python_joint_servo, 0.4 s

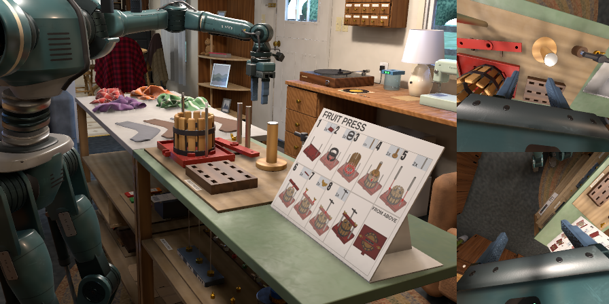R joints -23 135 52 99 -46 99 -138, 381 -250 520, 0 0 -100, 0 100 0, 110. L joints 102 61 -112 70 -80 82 47, 509 471 235, -1 -1 -100, 64 -77 0, 56. Torso joints 485. Base. Camera 797 -1127 519, -23 93 -28, 97 24 1
right.servo_j([-0.407, 2.362, 0.903, 1.727, -0.804, 1.727, -2.409])
right.gripper.move(0.110)
left.servo_j([1.777, 1.066, -1.954, 1.228, -1.400, 1.426, 0.821])
left.gripper.move(0.056)
torso.move(0.485)
base.move(0.000, 0.000, 0.000)

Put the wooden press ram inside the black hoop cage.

right.servo_j([-0.406, 2.362, 0.903, 1.728, -0.803, 1.728, -2.408])
left.servo_j([1.623, 0.866, -1.940, 0.946, -1.344, 1.329, 0.737])
